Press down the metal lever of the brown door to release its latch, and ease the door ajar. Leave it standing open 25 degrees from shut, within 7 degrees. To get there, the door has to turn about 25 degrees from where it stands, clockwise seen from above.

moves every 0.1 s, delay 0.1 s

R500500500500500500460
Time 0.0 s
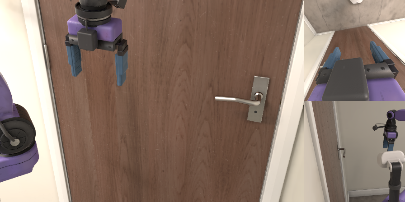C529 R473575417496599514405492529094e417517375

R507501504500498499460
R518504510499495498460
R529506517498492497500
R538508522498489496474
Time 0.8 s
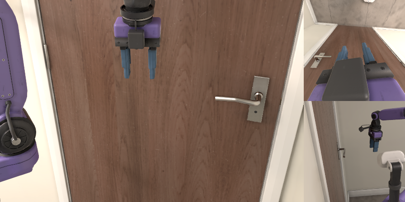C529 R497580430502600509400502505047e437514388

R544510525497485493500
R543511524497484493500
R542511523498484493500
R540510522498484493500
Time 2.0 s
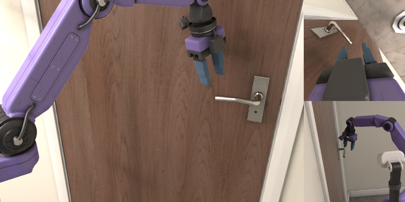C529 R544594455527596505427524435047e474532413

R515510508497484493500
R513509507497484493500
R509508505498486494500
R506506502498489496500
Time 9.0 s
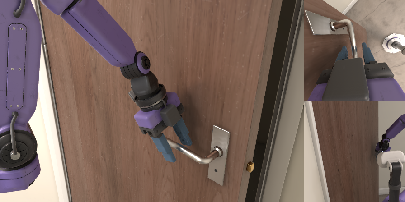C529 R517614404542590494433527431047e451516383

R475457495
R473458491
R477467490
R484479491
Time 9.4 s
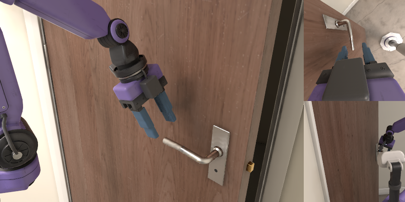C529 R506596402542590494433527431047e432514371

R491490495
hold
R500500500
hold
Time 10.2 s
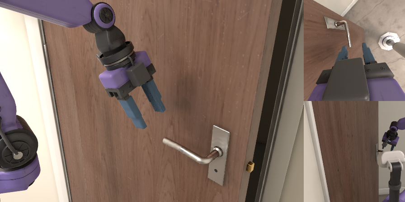C529 R502590399542591494433526431047e425516367

hold
hold
hold
hold
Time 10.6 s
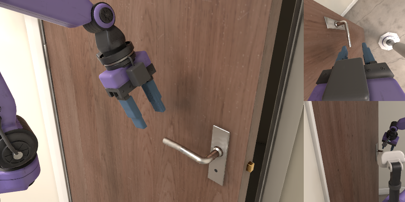C529 R502590399542591494433526431047e425516367

done
